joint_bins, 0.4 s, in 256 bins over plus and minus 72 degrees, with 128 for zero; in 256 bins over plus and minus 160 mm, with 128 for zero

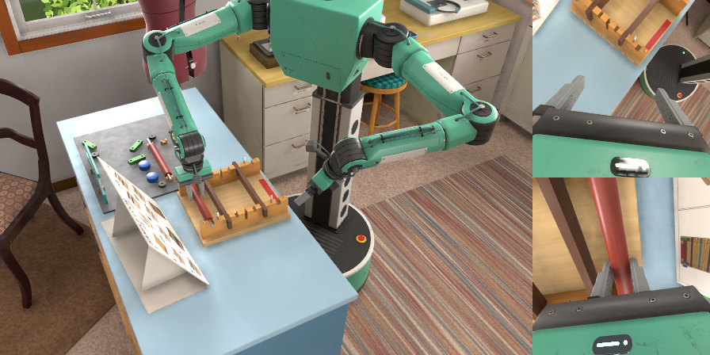R joints 84 27 -112 84 87 -65 1, 630 -139 76, 0 0 -100, 85 -53 0, 27. L joints 76 61 -83 104 108 -67 -55, 562 245 237, -2 -53 -85, -100 4 0, 110. Torso joints 778. Base. Camera 1602 760 1267, -64 -41 -65, -54 84 0

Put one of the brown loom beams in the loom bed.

128 128 128 127 129 127 127 0 128 128 128 128 128 128 128 255 128 128 128 128
